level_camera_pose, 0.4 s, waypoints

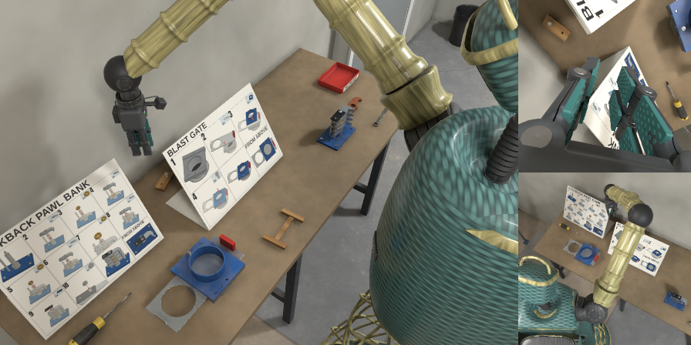R -316 852 885, 1 100 -1, 7 -1 -100, 24. Base. Camera 2028, 0 74 68, 100 0 0
R421713471501600499507499400024 B500500500

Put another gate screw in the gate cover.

R415724491500600500538500407024
